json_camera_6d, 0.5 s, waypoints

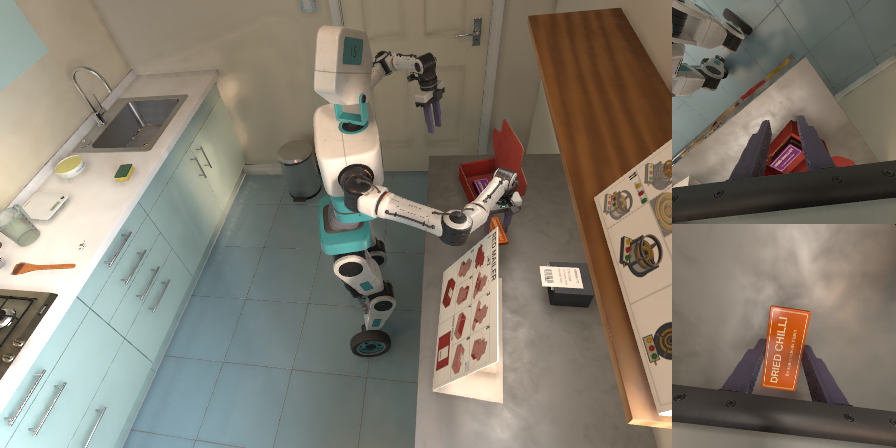R 587 23 1568, 16 66 74, -98 15 8, 54. L 391 -385 1689, 27 74 62, 65 -61 44, 40. Base. Camera 1279, -17 -66 -73
{"right": {"position": [0.587, 0.023, 1.568], "rotation": [0.057, 0.740, -0.670, -0.985, 0.152, 0.084], "gripper": 0.054}, "left": {"position": [0.391, -0.385, 1.689], "rotation": [-0.708, -0.282, 0.648, 0.652, -0.615, 0.444], "gripper": 0.040}, "base": [0.000, 0.000, 0.000]}

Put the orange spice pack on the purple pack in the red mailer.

{"right": {"position": [0.581, -0.001, 1.543], "rotation": [0.056, 0.740, -0.670, -0.985, 0.152, 0.085], "gripper": 0.050}, "left": {"position": [0.391, -0.385, 1.689], "rotation": [-0.708, -0.282, 0.648, 0.652, -0.615, 0.444], "gripper": 0.040}, "base": [0.000, 0.000, 0.000]}
